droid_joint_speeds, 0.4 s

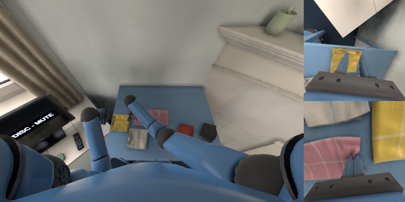R joints -41 32 58 -4 -93 42, 490 117 188, 0 -8 -100, 2 100 -8, 5. L joints 19 -7 123 6 -97 -107, 435 315 272, 35 1 -94, 94 1 35, 34. Torso joints 679. Base. Head 0 56. Camera 101 0 987, 56 0 -83, 0 -100 0

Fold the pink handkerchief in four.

[0.04, -0.08, 0.22, 0.07, -0.08, -0.06, 0.93, 0.00, 0.00, 0.00, 0.00, 0.00, 0.00, 0.64, 0.000, 0.000, 0.000, 0.000, 0.00, 0.00]
